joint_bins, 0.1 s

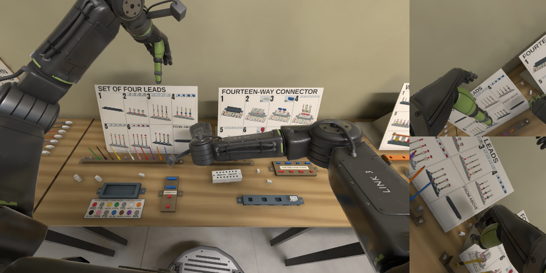R joints 78 8 -105 97 17 -78 77, 522 65 921, 39 -18 -90, 86 42 29, 8, tips 15 30 125, 15 63 125, 7 43 74, -10 41 66, -21 39 59. L joints 87 35 -56 90 58 -98 43, 580 190 1180, 0 0 -100, -100 0 0, 96, tips 15 12 123, 21 -106 124, 4 -106 125, -13 -107 122, -28 -104 102. Torso joints 462. Base. Head 6 49. Camera 102 12 1428, 65 7 -75, 10 -99 0

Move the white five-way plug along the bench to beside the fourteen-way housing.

123 127 126 121 122 132 130 21 128 128 128 128 128 128 128 128 128 128 128 128 128 128 128 128 128 128 128 128 128 128 255 128 128 128 128 128 128 128 128 128 128 128 128 128 128 128 128 128 128 128 128 128
